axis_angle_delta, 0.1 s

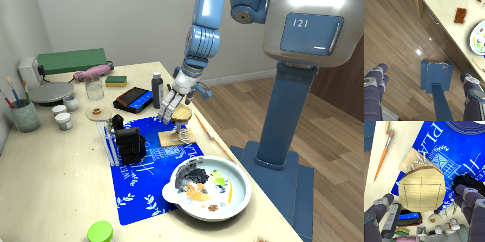R 476 -323 128, -5 -33 -94, 99 -17 0, 112, tips 0 -65 145, 12 64 147, -12 64 147. L 547 225 362, 0 0 -100, 0 -100 0, 126, tips 0 75 145, 12 -74 147, -12 -74 147. Camera 1050 -40 521, -75 -35 -56, -42 91 1

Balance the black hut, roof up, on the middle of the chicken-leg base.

right position: 1.3 0.1 3.2; rotation: 0.08 -0.01 1.00 3.8; gripper: 11.3; thumb: 0.0 -0.1 0.0; index: 0.0 0.1 0.0; middle: 0.0 0.1 0.0
left position: 0.0 0.0 0.0; rotation: -0.19 -0.98 0.00 0.1
